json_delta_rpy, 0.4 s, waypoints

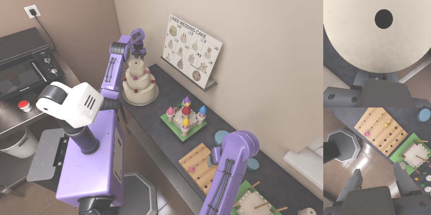R 521 -97 419, 2 14 -99, 99 -12 1, 67. L 228 765 233, -7 -18 -98, -93 36 0, 29. Base. Camera 289 -314 1073, 5 61 -79, 99 -11 -2

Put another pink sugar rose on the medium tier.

{"right": {"position": {"x": -0.1, "y": -0.3, "z": 0.0}}, "left": {"position": {"x": 0.2, "y": 0.4, "z": -0.6}, "rotation": {"roll": 0.1, "pitch": 0.0, "yaw": 0.0}, "grip": 0.41}, "base": {"forward": -0.1, "left": 0.0, "turn_left": 0.0}}
